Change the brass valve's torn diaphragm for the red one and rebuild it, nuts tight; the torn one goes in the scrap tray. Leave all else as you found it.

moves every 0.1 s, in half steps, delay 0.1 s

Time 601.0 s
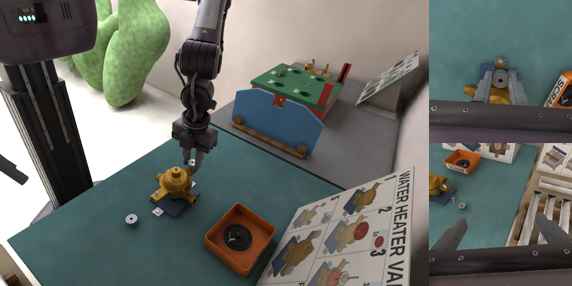C537 R419592313577560481480495402110e338482308 L495619376500600499582500443025e500520444

L500502504502604499500
L502502504502606499500e494474479
L502502504500604500500
L502502504500604500500
L502502504501604497500e491472482
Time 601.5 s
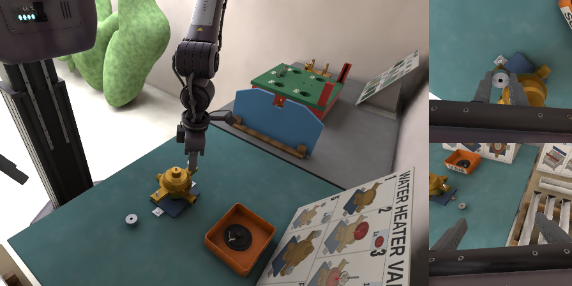C537 R419592313578560481480495402110e338482308 L495619377499600500498500400025e499513441

L502502504499604498500
L502502504500604500500e493484486
L502502504499604498500e495490491
L501502502499604498500e499504494
L501502502500606500500e499506494
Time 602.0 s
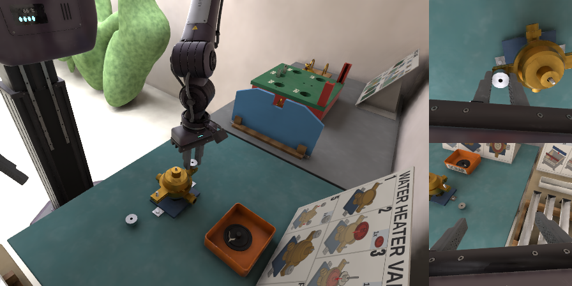C537 R419592313577560481480495402110e339482308 L495619377500600500416500446025e497507438

L501502502499604498500e499502498
L501502502499604498500e500502500
L501502502500606500500e500504496
L499502503500604500500e501508497
L499502503499604498500e500502500
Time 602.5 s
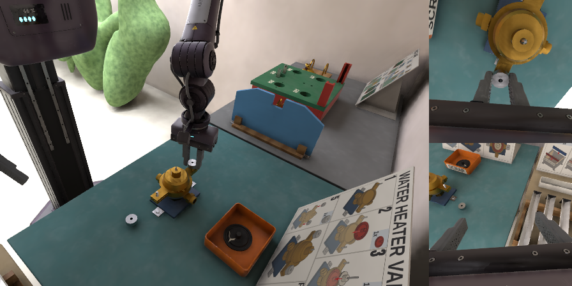C537 R419592313577560481480495402110e339482308 L496619377500600500409500541025e497507438

L499502503500604500500e499500498
L499502503500598500510
L499502503499562498500
hold
hold
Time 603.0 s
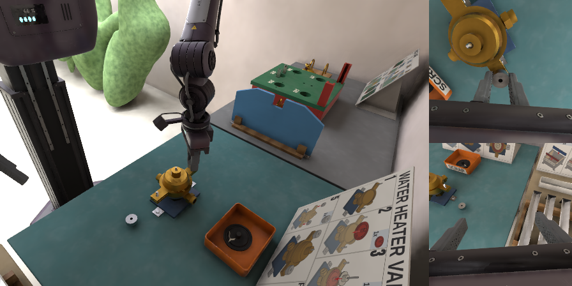C537 R419592313577560481480495402110e339482308 L496619377501600500471500596025e496506437

L499500503498500501500
L499498503
hold
hold
hold
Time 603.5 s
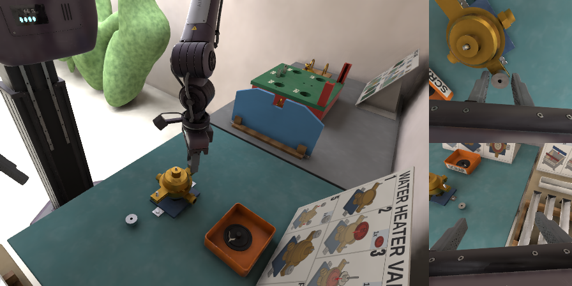C537 R419592313577560481480495402110e339482308 L496620377500600499472501596035e496506438

L499498503500454500500
L499498503500408500500
L499500503500392500500
L499500503500390500500
L499498503500390500500
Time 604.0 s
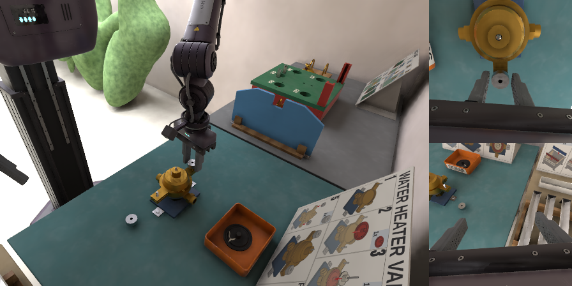C537 R419592313577560481480495402110e339482308 L496620377501600500419501559035e498510440

L499498503500392500500
L500500504500392500500
L501500502500390500500
L499498503500390500500
L499498503500392500500e500518504
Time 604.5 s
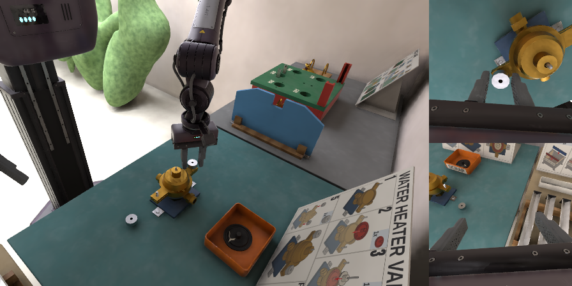C537 R419592313577560481480495402110e339482308 L496620377500600501409501460035e499519443

L499500503500392500500
L501498502500390500500
L499500503500390500500
L499500503500390500500e499506503
L499498503500390500500
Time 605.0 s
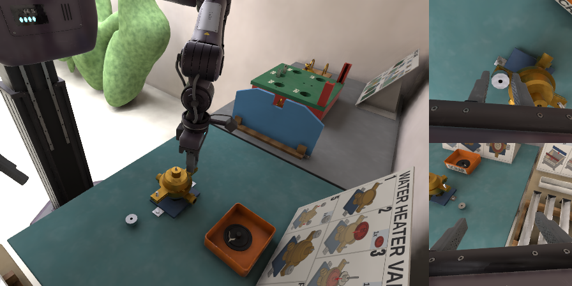C537 R419592313577560481480495402110e339482308 L496620377500600501489500401035e500525445

L498498501500392500500e499500498
L497500504500392500500e500498496
L499498503500390500500e500502500
L500498504500390500500e500500500
L499498503500392500500
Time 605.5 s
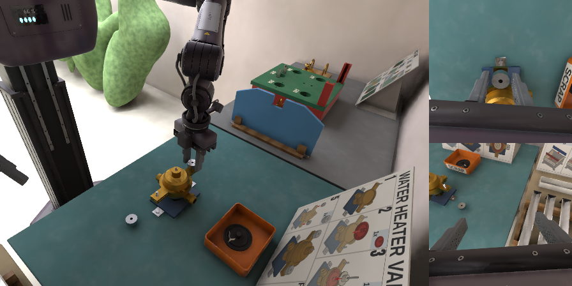C537 R419592313577560481480495402110e339482308 L496620377499600500581501441035e500525446

L498498501500392500500e499500498
L499500503500390500500e499502498
L501498502500390500500e499500498
L500500504500390500500e500500496
L501498502500390500500
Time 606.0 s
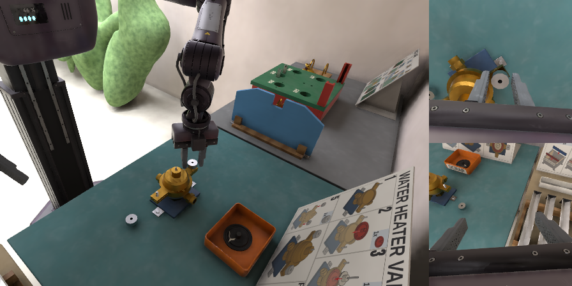C537 R419592313577560481480495402110e339482308 L496619377500600500592500540035e500525446

L499498503498398501500
L499498503498438501500
L499498503500480500500
hold
L499498503500500500465
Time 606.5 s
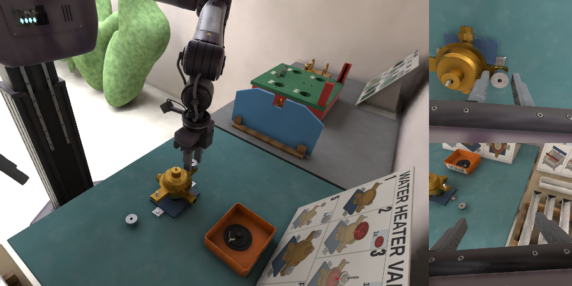C537 R419592313577560481480495402110e339482309 L496619377500600499553501585035e500528447

L499500503
hold
hold
hold
hold
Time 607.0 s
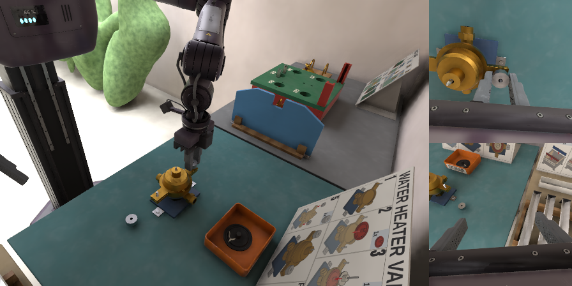C537 R419592313577560481480495402110e339482309 L496619377500600500553500584025e500528447

L500498504500508500500
L499498503500546500500e499486494
L499498503500588500500
L499498503500606500500
L500498504500608500500e500476487
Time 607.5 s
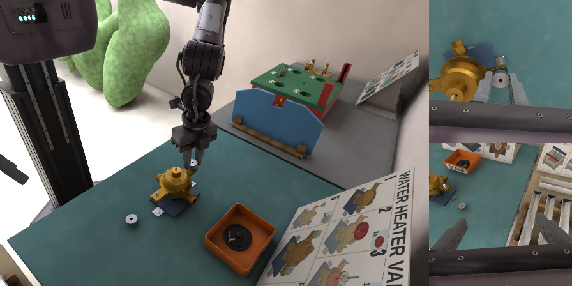C537 R419592313577560481480495402110e339482308 L496619376500600500585501553025e500526446

L500498504500610500500
L500498504500610500500
L500500504500608500500e497474486
L500500504500610500500
L500500504500610500500
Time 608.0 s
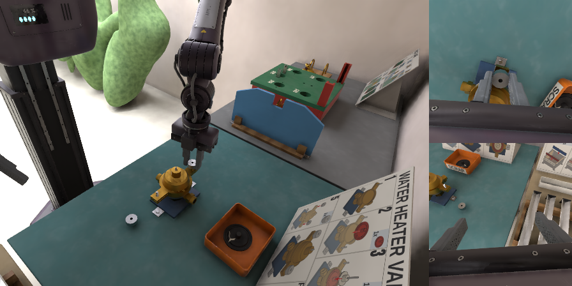C537 R419592313577560481480495402110e339482308 L495619376499600500588501453025e499519444

L500500504500608500500
L500500504500608500500e494472483
L500500504500610500500
L500500504500610500500
L500500504500610500500e491470482
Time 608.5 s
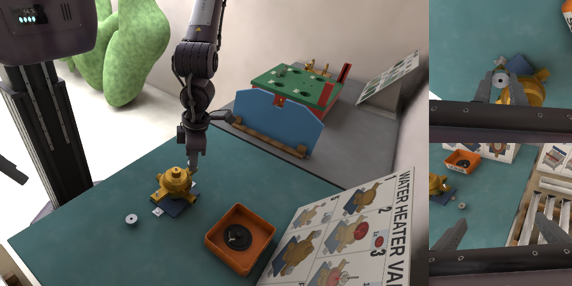C537 R419592313577560481480495402110e339482308 L495619377500600501504501400025e498512440

L500500504500610500500
L499500503500608500500e495488491
L499500503500608500500e501510497
L499500503500610500500
L499500503500610500500e499498498
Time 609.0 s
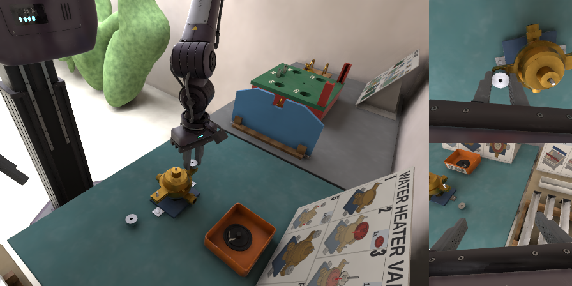C537 R419592313577560481480495402110e339482308 L496620377500600501415500447025e497507438

L499500503500610500500e502504504
L499500503500610500500e500500500
L499500503500608500500e500500500
L499500503500610500500e500500500
L499500503500610500500e500500500
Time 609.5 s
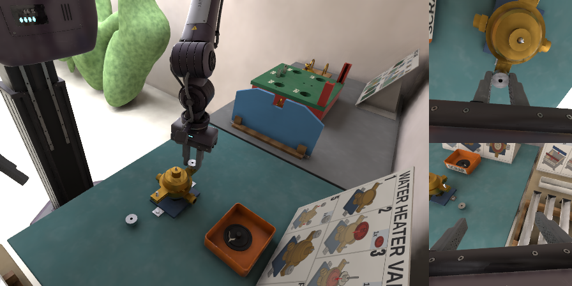C537 R419592313577560481480495402110e339482308 L496620377501600500412501547025e497507438

L499500503500608500500e502510499
L499500503500602500510
L499500503500564500500
L499500503500522500500
hold
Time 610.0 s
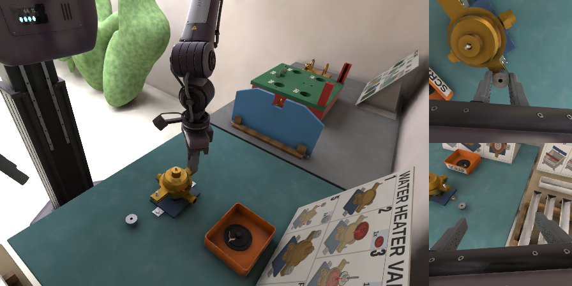C537 R419592313577560481480495402110e339482308 L496620377501600500472500596025e497506438

hold
hold
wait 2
L499498503500454500500
L499498503500408500500
L502500504500392500500
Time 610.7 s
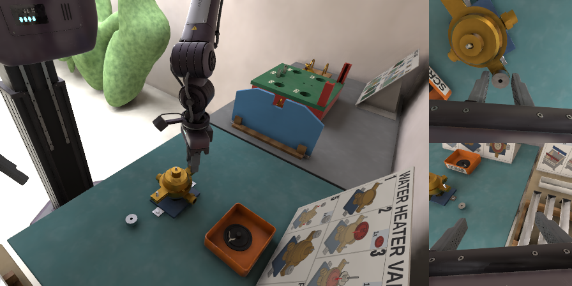C537 R419592313577560481480495402110e339482308 L495620377500600500459500591035e497507438

L501498502500390500500
L499498503500390500500
L499500503499392498500
L499500503499392498500
L499498503500390500500
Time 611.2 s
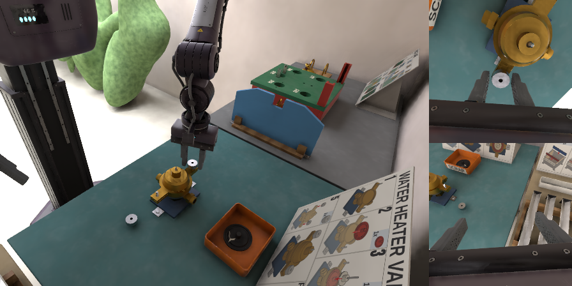C537 R419592313577560481480495402110e339482308 L496620377501600500401501511035e499516442

L499498503500390500500
L499500503500390500500e501522502
L499500503500390500500
L499498503500392500500
L499498503500392500500e499518503
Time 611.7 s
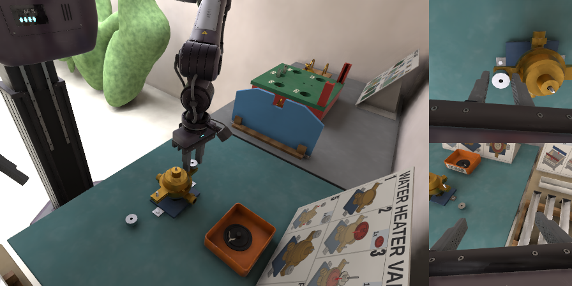C537 R419592313577560481480495402110e339482308 L496620377500600501441501419035e500523444

L499500503500392500500e499502498
L498500501499390498500
L499498503500390500500e500500500
L499498503500392500500
L501498502500390500500e499500498
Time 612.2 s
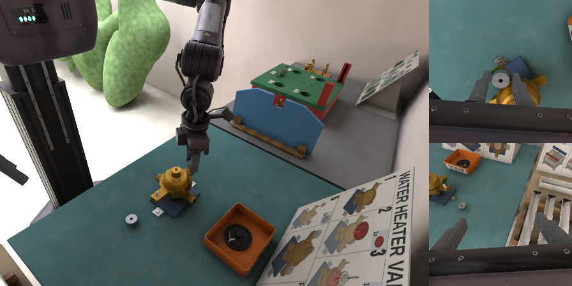C537 R419592313577560481480495402110e339482308 L496620377499600500540501408035e500525445

L499500503500390500500e499500498
L501498502500392500500e500502500
L499500503500392500500e500500500
L499498503500390500500
L499498503500390500500e499498498
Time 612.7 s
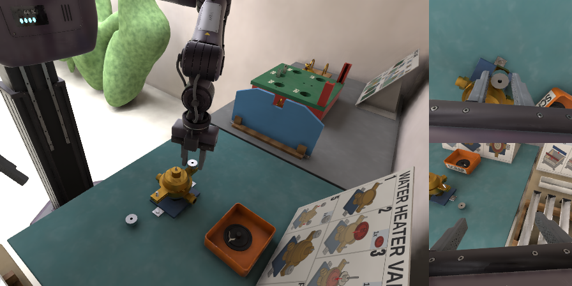C537 R419592313577560481480495402110e339482309 L496620377500600500599500489035e500525446

L499500503500392500500
L498498501498392501500e499512503
L497500504500398500500
L499498503500436500500
hold
